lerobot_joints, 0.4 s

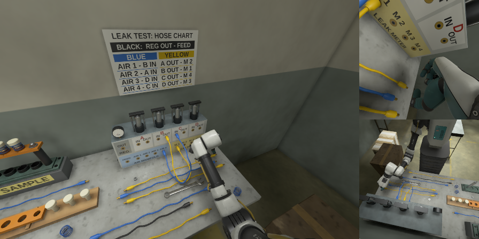R joints 20 16 97 -12 -80 -1, 513 -416 927, -7 -44 -90, 99 -17 1, 19, tips 17 23 106, 17 71 107, 6 43 74, -10 40 66, -21 39 60. Torso joints 378. Base. Head -22 33. Camera 84 -37 1498, 76 -31 -56, -38 -93 1
{"j1.pos": 19.6, "j2.pos": 15.8, "j3.pos": 97.5, "j4.pos": -12.2, "j5.pos": -80.5, "j6.pos": -1.3, "grip.pos": 19, "thumb_x.pos": 16.8, "thumb_y.pos": 23.4, "thumb_z.pos": 106.2, "index_x.pos": 16.8, "index_y.pos": 70.8, "index_z.pos": 107.2, "middle_x.pos": 5.8, "middle_y.pos": 43.5, "middle_z.pos": 74.2, "ring_x.pos": -9.7, "ring_y.pos": 40.0, "ring_z.pos": 65.8, "little_x.pos": -21.0, "little_y.pos": 39.4, "little_z.pos": 59.9, "t1.pos": 377.8, "forward.pos": 0.0, "left.pos": 0.0, "turn_left.pos": 0.0, "pan.pos": -22.0, "tilt.pos": 33.1}

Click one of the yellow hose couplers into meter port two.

{"j1.pos": 15.7, "j2.pos": 12.9, "j3.pos": 97.4, "j4.pos": -14.3, "j5.pos": -72.0, "j6.pos": -11.3, "grip.pos": 20, "thumb_x.pos": 16.5, "thumb_y.pos": 23.4, "thumb_z.pos": 106.2, "index_x.pos": 16.7, "index_y.pos": 70.6, "index_z.pos": 107.2, "middle_x.pos": 5.8, "middle_y.pos": 43.3, "middle_z.pos": 74.0, "ring_x.pos": -9.7, "ring_y.pos": 40.4, "ring_z.pos": 65.6, "little_x.pos": -20.8, "little_y.pos": 39.4, "little_z.pos": 60.1, "t1.pos": 377.8, "forward.pos": -0.1, "left.pos": -0.1, "turn_left.pos": 0.0, "pan.pos": -22.1, "tilt.pos": 33.2}
